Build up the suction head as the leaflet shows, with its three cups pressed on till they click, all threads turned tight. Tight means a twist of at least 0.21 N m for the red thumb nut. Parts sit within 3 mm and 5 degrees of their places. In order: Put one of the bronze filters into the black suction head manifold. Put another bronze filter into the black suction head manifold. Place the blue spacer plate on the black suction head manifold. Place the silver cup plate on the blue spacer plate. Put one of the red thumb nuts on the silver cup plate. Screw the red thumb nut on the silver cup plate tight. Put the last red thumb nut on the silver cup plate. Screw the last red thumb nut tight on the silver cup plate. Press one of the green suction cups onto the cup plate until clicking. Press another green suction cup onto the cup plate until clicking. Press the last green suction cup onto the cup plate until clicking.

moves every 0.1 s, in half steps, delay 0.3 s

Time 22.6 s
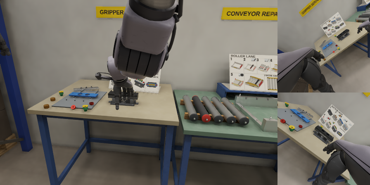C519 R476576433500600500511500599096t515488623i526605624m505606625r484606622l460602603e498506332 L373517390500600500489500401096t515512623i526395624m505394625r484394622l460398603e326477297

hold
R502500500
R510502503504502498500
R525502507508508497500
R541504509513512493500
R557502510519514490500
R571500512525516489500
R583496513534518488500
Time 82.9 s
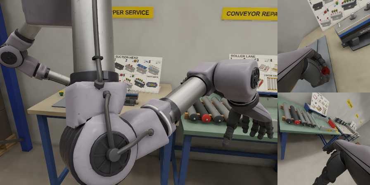C519 R572568353500600500587500550096t515488623i526605624m505606625r484606622l460602603e483537300 L424603493500600500515500401019t515471624i522435625m505437625r489460563l473462557e365521426

L533432508500482500500
L560424514500476500500r500499497l500499498
L584428518500472500500
L598440519500470502500
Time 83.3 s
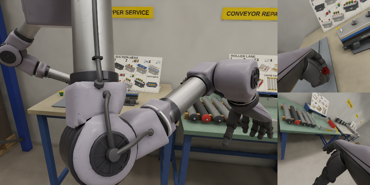C519 R572568353500600500587500550096t515488623i526605624m505606625r484606622l460602603e483537300 L425597493500600500519500402019t515471624i522435625m505438625r489460559l473462555e364521427

L608450521500470502500r500499499l500499498
L612456522500470500500
L612460522500470500500
L612462522498470501500
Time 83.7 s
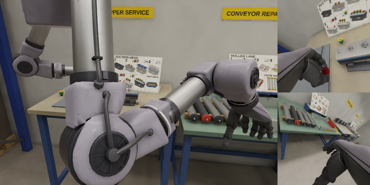C519 R572568353500600500587500550096t515488623i526605624m505606625r484606622l460602603e483537300 L440582497500600500538500407019t515471624i522435625m505438625r488459557l473461553e382533427

L613464524500470502500
L613470524500470500500
L610480522500472500500
L598500519500474500500
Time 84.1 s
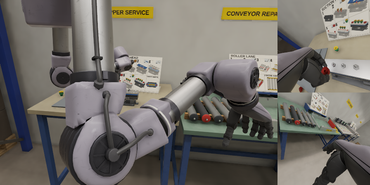C519 R572568353500600500587500550096t515488623i526605624m505606625r484606622l460602603e483537300 L464573501500600500557500418019t515471624i522435625m505438625r488458556l472460551e417544431

L578522516500478500500
L543532508500484498500
L518530504500490498500
L504518501
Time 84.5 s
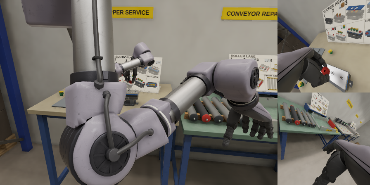C519 R572567354500600500587500550096t515488623i526605624m505606625r484606622l460602603e483537300 L488569506500600500573500432019t515471624i522435625m505438625r488458556l472460551e446541438

hold
hold
hold
L498502500
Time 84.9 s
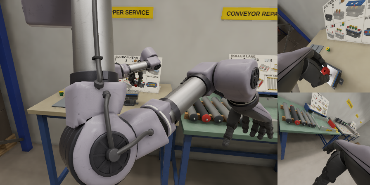C519 R572568353500600500587500550096t515488623i526605624m505606625r484606622l460602603e483537300 L494575507500600500579500439019t515471624i522435625m505438625r488458556l472460551e452539440

L498506500
L499508498502500499500
L499510498504500499500
L500512498
L500512500502500499500
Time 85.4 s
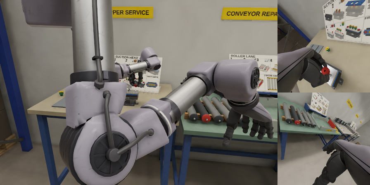C519 R572568353500600500587500550096t515488623i526605624m505606625r484606622l460602603e483537300 L493576507500600500579500439019t515471624i522435625m505438625r488458556l472460551e451539440

L500510500
L498510500502500499500
L498512500
L499512498
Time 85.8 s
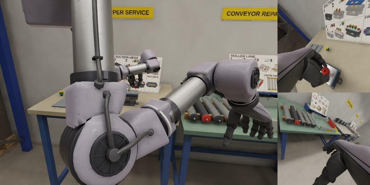C519 R572568353500600500587500550096t515488623i526605624m505606625r484606622l460602603e483537300 L493578507501600503579501438019t515471624i522435625m505438625r488458556l472460551e450540439

L500512498
L500512500
L500510502
L500506500
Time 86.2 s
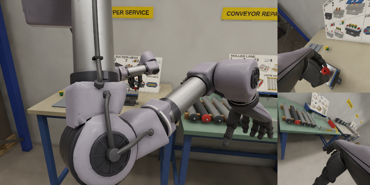C519 R572568353500600500587500550096t515488623i526605624m505606625r484606622l460602603e483537300 L493581507502600503579501439019t515471624i522435625m505438625r488458556l472460551e450540438

L498504500
hold
hold
L500504500500548500500t501482495i499510497r500499500
L500504502498596501500t501480494
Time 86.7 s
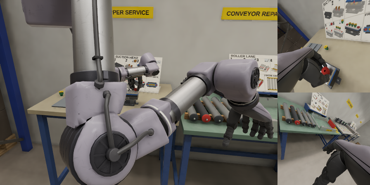C519 R572568353500600500587500550096t515488623i526605624m505606625r484606622l460602603e483537300 L493582507502600504579501439019t515471624i522435625m505438625r488458556l472460551e449540438

L500504500498616501500t502480494m500508497
L500504500499618504500i499511497
L500504500501618502500t503480494
L500504500500618502500
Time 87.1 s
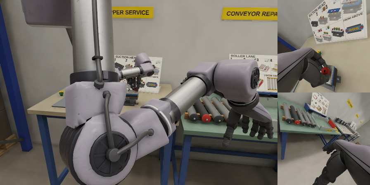C519 R572568353500600500587500550096t515488623i526605624m505606625r484606622l460602603e483537300 L493582507502600501545500411019t514471624i522436625m505438625r488457556l472460551e443542434

L500504500500618500500
L500504500500616500500
L499502498500618498500
L499502498499616498500
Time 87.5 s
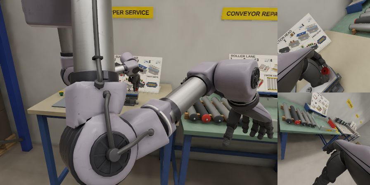C519 R572568353500600500587500550096t515488623i526605624m505606625r484606622l460602603e483537299 L494582507499600500451500413019t514471624i522436625m505439625r488457556l472460551e418544436

L498504500498620500500
L498504500498618500500
L498504500498620500500
L498504500498618500500
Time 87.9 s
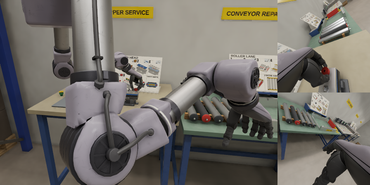C519 R572568354500600500587500550096t515488623i526605624m505606625r484606622l460602603e483537300 L494582507499600501402499480019t514471624i522436625m505438625r488457556l472460551e403537459

L498502500498618500500
L498502500498620500500t502485495i499508497m500506498
L498504500498616500500t501495499i500503499m500502499
L498502500498612501500t500501500i500500501m500500499
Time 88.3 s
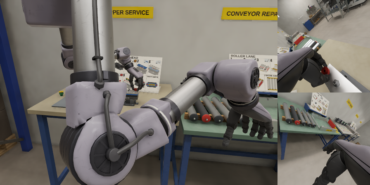C519 R572568354500600500587500550096t515488623i526605624m505606625r484606622l460602603e483537300 L493582507500600501422499563019t514471624i522435625m505438625r488457556l472460551e413531475

L498502500498572501500i500500501m500500499
Lt500501500i500500499m500499500
Lt500501500i500500499
L498500500t500503500i500497500m500497501
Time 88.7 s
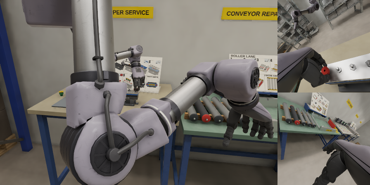C519 R572567353500600500587500550096t515488623i526605624m505606625r484606622l460602603e483537300 L494583507501600500483501599022t515472624i522434626m505437624r488457556l472460551e435530477

Lt500506500i501494500m500492500r500501503l500501502
L500500500502494500500i500495500m500492500r500501505l500501504
L500500500502456500500t500502500m500495500r500501505l500501504
L500500500500414500500m500499500r500501505l500501505
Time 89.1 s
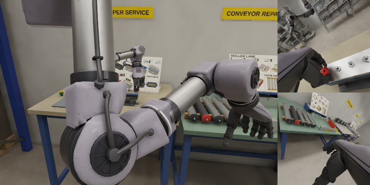C519 R572567353500600500587500550096t515488623i526605624m505606625r484606622l460602603e483537300 L493583507500600499485501599026t514474624i522432626m505434625r488457556l472460551e436530477

L496500499498392500500r500501505l500501504
L499500498499388498500i500501500r500501504l500501503
L500500498499388498500
L500500498500390498500l500500501
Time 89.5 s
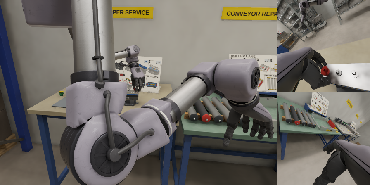C519 R572568354500600501587500550096t515488623i526605624m505606625r484606622l460602603e483537299 L493583507499600501438499578034t514478624i523428626m505428625r489459563l473462558e420531477

L502500499500390498500
L503500497501388496500
L502498499502386499500
L502498499502390499500
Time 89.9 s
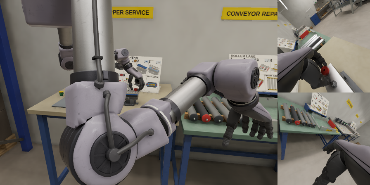C519 R572568354500600500587500550096t515488623i526605624m505606625r484606622l460602603e483537299 L493583507498600499400498508034t514478624i523429625m505428625r489460566l473462559e403534467

L502500499502386499500
L502500500502390500500
L502500500501386502500
L502500500501386502500
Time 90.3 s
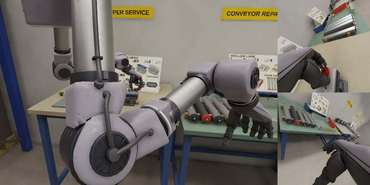C519 R572568353500600500587500550096t515488623i526605624m505606625r484606622l460602603e483537300 L493583507500600499426500433034t514478624i523429625m505428625r489460566l473462559e409542444

L502500499501388502500
L502500500501390502500t501499500i500502500m500501500
L502498500501388502500t501495500i499505500m500504500
L502498500501386502500i499506500m500504500
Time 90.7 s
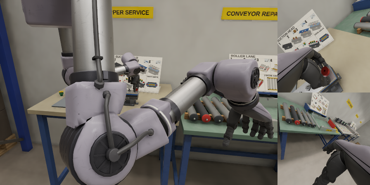C519 R572567353500600500587500550096t515488623i526605624m505606625r484606622l460602603e483537300 L493583507501600499489499401034t514478624i523429625m505428625r489460566l473462559e424544433

L502498500500388502500t500496500i499506500m500504500
L500498502500396502500t500501500i499506500m500504500
L500498502499432504500i500501500m500504500
Lm500504500
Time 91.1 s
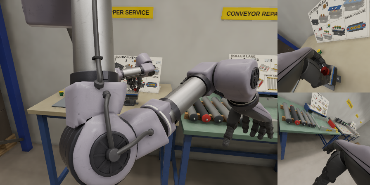C519 R572568353500600500587500550096t515488623i526605624m505606625r484606622l460602603e483537300 L494583507501600500572499431025t515473624i522435626m505432625r489460566l473462559e448541438

Lm500505500
Lt500495499i500505499m500501499
L500498500500500500500t501487497i499509498m500504498r500500498l500500498
Lt501481495i499512497m500506497r500500497
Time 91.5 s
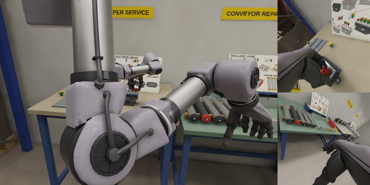C519 R572568354500600500587500550096t515488623i526605624m505606625r484606622l460602603e483537300 L493583507500600500590500455024t515475624i522435626m505436625r489460566l473462559e454538444

L502500500500524500500t501486497i499509497m500505498l500500497
L502500500500568500500t501486497i499511497m500505498r500500497
L500500500500600498500r500500497l500500498
L500500498500608498500t503485496m500506498l500500498
L500500498500610500500t503483495i499512496m500507498r500499497l500500498
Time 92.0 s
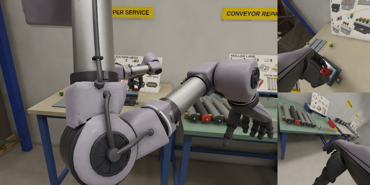C519 R572567354500600500587500550096t515488623i526605624m505606625r484606622l460602603e483537300 L493583507500600500583500444020t514472624i522437626m505438624r489460563l473462557e450540440

L500500498500610498500t503481494i499514495m500508497l500499498
L500500498500610498500t502480494r500499497l500499498
L498500500500610498500l500499498
L498500500500612498500r500499498l500499498
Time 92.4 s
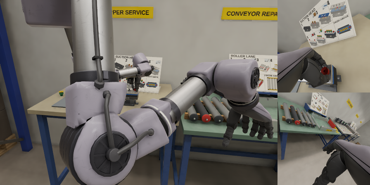C519 R572568353500600500587500550096t515488623i526605624m505606625r484606622l460602603e483537300 L494583507499600499526499404019t515472624i522437626m505438624r489459560l473462555e437543433

L499500498500610498500
L499500498499610498500
L498500500499610498500
L498500500498610500500
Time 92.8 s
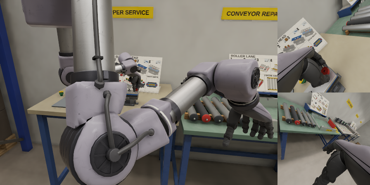C519 R572567353500600500587500550096t515488623i526605624m505606625r484606622l460602603e483537299 L494583507499600500439500421019t515472624i522437626m505439624r488458556l472461552e412543441

L496500499498610500500
L496500499496610499500
L496500501496612499500
L498500501498612501500
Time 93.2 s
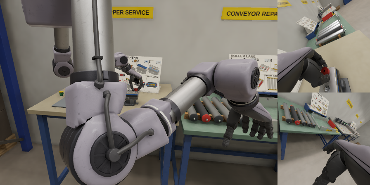C519 R572568353500600500587500550096t515488623i526605624m505606625r484606622l460602603e483537300 L494583507499600501402500480019t515472624i522437626m505439624r488458556l472460551e403537458

L498500501498612501500
L498500501498610501500t501490498i499508498m500504499
L498500501500612502500t500501500i500501500m500501500
L498498501500590502500i500499500m500499500
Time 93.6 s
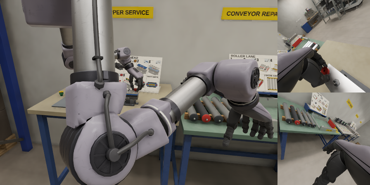C519 R572568353500600500587500550096t515488623i526605624m505606625r484606622l460602603e483537300 L494583507500600501425499566019t515471624i522437626m505438624r488458556l472460551e417531476

L498498501497542503500t500501500
Lm500499500
L498500501500502502500t500501500i500500499m500499500
Lt500505500i500496500m500495500
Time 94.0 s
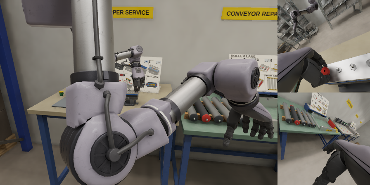C519 R572567353500600500587500550096t515488623i526605624m505606625r484606622l460602603e483537300 L494583507501600501480500598022t515473624i522435626m505438625r488458556l472460551e434531476

Lt500506500i501492499m500492500r500502505l500501504
Lt500504500i501493499m500491500r500503506l501502505
L500500500500474500500t500501500i500497499m500496500r500502507l501502505
L500500500500432500500i500501500r500500505l500501504
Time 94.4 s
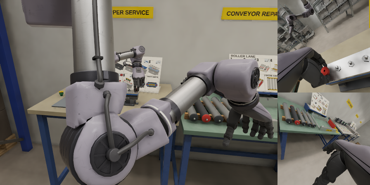C519 R572568353500600500587500550096t515488623i526605624m505606625r484606622l460602603e483537300 L493583507500600500485500599028t515476624i522432626m505434625r488458556l472461551e437530476

L496500499500400500500m500501500r500500504l500500503
L499500498500390500500m500501500
L501500496499388498500r500500501
L503500497499388498500
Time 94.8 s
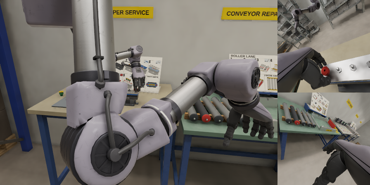C519 R572568354500600500587500550096t515488623i526605624m505606625r484606622l460602603e483537299 L493583507499600501455499589035t515478624i523428625m505428625r489460564l473463558e423531477

L500500498499388498500
L502500499501390496500
L502498499503390497500
L502498499502390499500
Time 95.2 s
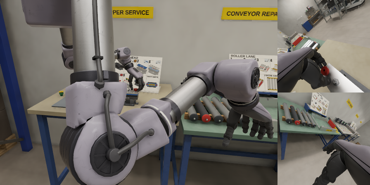C519 R572568354500600501587500550096t515488623i526605624m505606625r484606622l460602603e483537299 L493583507498600500407498537035t515478624i523429625m505428625r489460566l473462559e407532472

L502500499500390500500
L502500499502386500500
L502500499502386500500
L502500499502388500500
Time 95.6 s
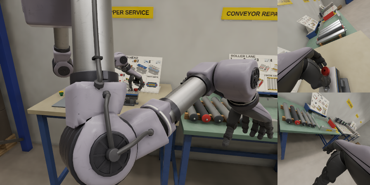C519 R572568353500600500587500550096t515488623i526605624m505606625r484606622l460602603e483537300 L493583507500600499414499450034t515478624i523429625m505428625r489460566l473462559e408541447

L502498500501388502500
L502498500501390502500
L502500500501390502500t500497500i500503500m500503500
L502500500501388502500t500495500i500504500m500504500
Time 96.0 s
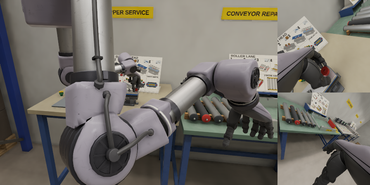C519 R572568353500600500587500550096t515488623i526605624m505606625r484606622l460602603e483537300 L493583507501600499469499405034t515478624i523429625m505428625r489460566l473462559e422544434

L502498500501386502500i500504500m500504500
L502498500500388502500t500496500i500504500m500504500
L500498502500410502500t500496500i500504500m500504500
L500496502500456502500t500496500i500505500m500504500
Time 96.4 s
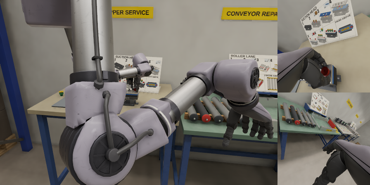C519 R572568353500600500587500550096t515488623i526605624m505606625r484606622l460602603e483537300 L493583507501600500548499412030t515476624i522431625m505431625r489460566l473462559e442542434

Lt500501500i500505500m500499500
Lt501496499i500502500m500501500
L500500500500500502500t501487496i500505498m500505498r500500498l500500499
Lt501482495i500506497m500507497r500500497l500500497
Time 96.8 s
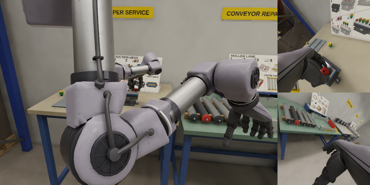C519 R572567354500600500587500550096t515488623i526605624m505606625r484606622l460602603e483537300 L494583507501600500589500455023t515473625i522435625m505435625r489460566l473462559e454538443

Lt501489498i500504499m500503499
L500500500500524500500t501487497i500506499m500504499r500500497
L500500500500568500500t502485496i499507498m500505498r500500497l500500498
L498500500500600498500m500506498l500500498
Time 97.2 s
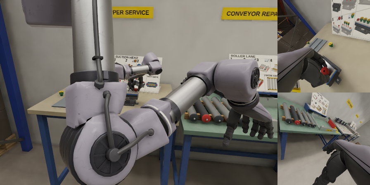C519 R572567353500600500587500550096t515488623i526605624m505606625r484606622l460602603e483537300 L494583507500600500589500455020t515472624i522436625m505436625r489460564l473462558e454538443

L498500500500610498500t502483495i499509497m500507497r500500497l500500498
L498500500502610500500t502481494i499510497m500507497l500499498
L498500500502610500500t501479493m500508497r500499497l500499498
L498500500500610498500l500499498
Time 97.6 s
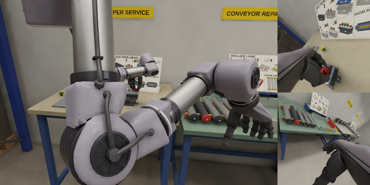C519 R572568353500600500587500550096t515488623i526605624m505606625r484606622l460602603e483537300 L494583507500600499555499416020t515471624i522436625m505437625r489460560l473462555e442542434

L498500501500610498500
L498500501500612498500r500499499l500499499
L498498501500612498500
L498498501499612498500
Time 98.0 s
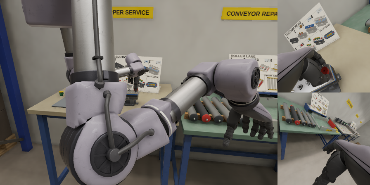C519 R572567353500600500587500550096t515488623i526605624m505606625r484606622l460602603e483537299 L494583507499600500477499403019t515470624i522436625m505437624r488459557l473461552e422544434

L500500502499610498500i499511496r500499499l500499499
L500500502498612500500
L500500502498610500500
L500500502498610500500
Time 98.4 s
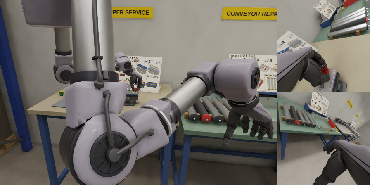C519 R572568353500600500587500550096t515488623i526605624m505606625r484606622l460602603e483537299 L493583507499600500419500442019t515470624i522435625m505437625r488458556l472461552e408542446

L498498501498612500500
L500498502496612499500
L500500502496610499500
L500500502498612501500t500490498i500506499m500504499
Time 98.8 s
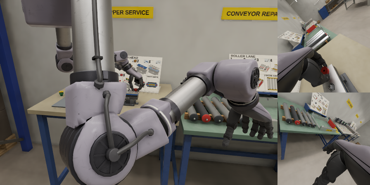C519 R572568353500600500587500550096t515488623i526605624m505606625r484606622l460602603e483537300 L493583507499600502405499531019t515470624i522435625m505437625r488457556l472460551e407532472

L500498500500610502500t500501500i500501500m500501500
L500498500498588501500i500500499m500500499
L500498500498544501500t500501500i500499500m500499500
Li500499500
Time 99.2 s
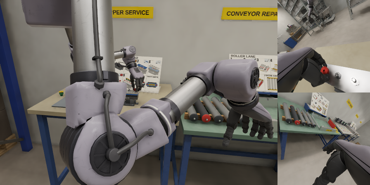C519 R572568353500600500587500550096t515488623i526605624m505606625r484606622l460602603e483537300 L493583507501600501457499590020t515470624i522435625m505436625r488457556l472460551e429531477

Lt500501500i500499500m500499500
L500500500500500502500t500505500i500496500m500495500r500500501
Lt500506500i500495500m500493500r500502505l500501504
Lt500504500r500501505l501503505
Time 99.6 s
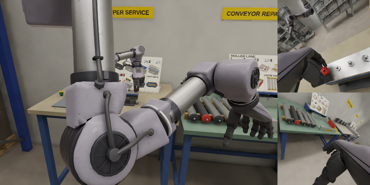C519 R572568353500600500587500550096t515488623i526605624m505606625r484606622l460602603e483537300 L493583507501600500485500599023t515473624i522433625m505435625r488457556l472460551e436530476

L500500500500486500500i500499500m500498500r500501505l501502506
L500500500500446500500r500501505l500501505
L498500500500408500500r500501505
L496500499500390500500l500500502
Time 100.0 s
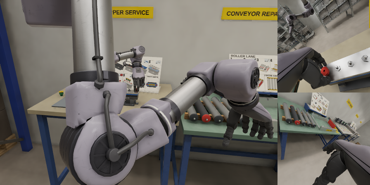C519 R572568353500600500587500550096t515488623i526605624m505606625r484606622l460602603e483537300 L493583507500600500485500599034t515478624i523429625m505429625r488459560l473461554e437530476

L499500498498388500500
L501500496499390498500
L502500499500388498500
L502500499501388496500
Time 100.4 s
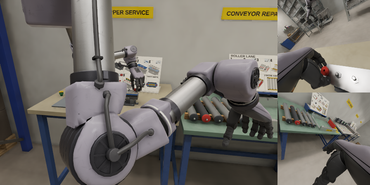C519 R572568354500600501587500550096t515488623i526605624m505606625r484606622l460602603e483537299 L493583507499600501427498568034t515478624i523429625m505428625r489460565l473462559e413531475

L502500499501388496500
L500500498502390499500
L502500499502388500500
L502500499502386500500
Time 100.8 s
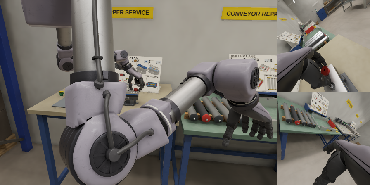C519 R572568353500600500587500550096t515488623i526605624m505606625r484606622l460602603e483537300 L493583507499600499400499494034t515478624i523429625m505429625r489460566l473462559e402536461

L502500500502386500500
L502500500502388500500
L502500500501388502500
L502498500501388502500
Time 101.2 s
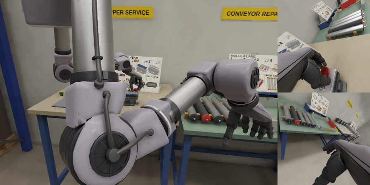C519 R572568353500600500587500550096t515488623i526605624m505606625r484606622l460602603e483537300 L493583507500600499437499422034t515478624i523429625m505429625r489460566l473462559e415544438

L502498500501390502500t500497500i500502500m500502500
L500500500501388502500t500495500i500504500m500504500
L502500500501388504500t500495500m500504500
L502498500499388504500t500495500i500504500m500504500
